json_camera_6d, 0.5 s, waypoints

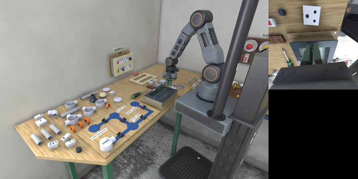R 275 -43 1243, 0 88 47, 83 26 -49, 8. Base. Camera 626, 0 -89 -46
{"arm": {"position": [0.275, -0.043, 1.243], "rotation": [0.552, -0.389, 0.738, 0.834, 0.262, -0.485], "gripper": 0.008}, "base": [0.000, 0.000, 0.000]}

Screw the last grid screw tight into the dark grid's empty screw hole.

{"arm": {"position": [0.274, -0.038, 1.243], "rotation": [0.554, -0.388, 0.736, 0.832, 0.263, -0.488], "gripper": 0.000}, "base": [0.000, 0.000, 0.000]}
